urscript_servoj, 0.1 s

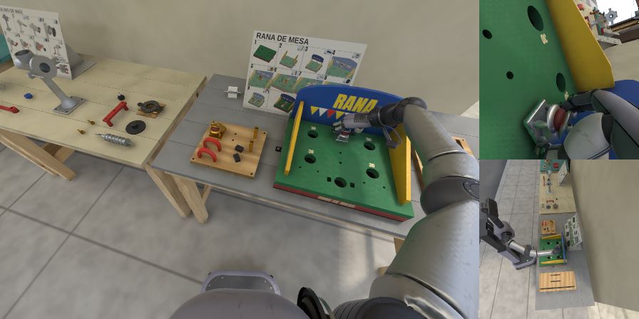R joints 85 53 88 44 -48 -65 -102, 615 -362 20, 33 -8 -94, 27 96 2, 36, tips 13 16 104, 20 65 105, 5 64 105, -9 36 47. Torso joints 716. Base. Camera 124 0 528, 58 2 -82, 3 -100 0
servoj([1.4863, 0.9286, 1.5276, 0.7601, -0.8299, -1.1422, -1.7830])
rq_move(140)
set_thumb([0.013, 0.016, 0.104])
set_index([0.020, 0.065, 0.105])
set_middle([0.005, 0.064, 0.105])
set_ring([-0.009, 0.036, 0.047])
set_torso([0.716])
set_base([0.000, 0.000, 0.0000])

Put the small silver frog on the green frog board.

servoj([1.4732, 0.9257, 1.5273, 0.7556, -0.8232, -1.1331, -1.7941])
rq_move(188)
set_thumb([0.014, 0.036, 0.099])
set_index([0.019, 0.054, 0.103])
set_middle([0.005, 0.054, 0.102])
set_base([0.000, 0.000, 0.0001])
